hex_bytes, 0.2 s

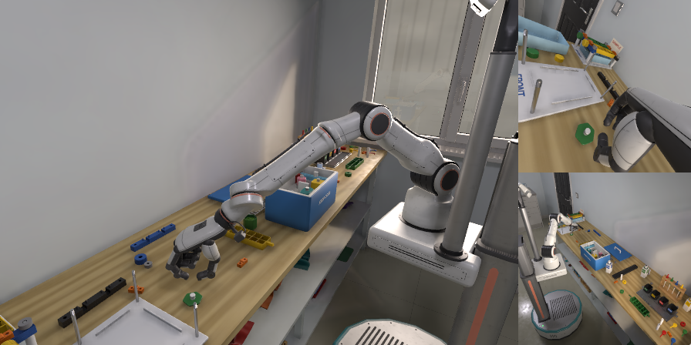R -180 613 757, -8 100 -1, -99 -8 -7, 7, tips 25 46 155, 25 87 156, 9 62 105, -14 57 94, -30 55 85. Base. Camera 666, 1 35 94, 100 -2 0

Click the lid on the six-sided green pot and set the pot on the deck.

84E7F8850800800800F34800800800800800800800800800800800800800800800800800800
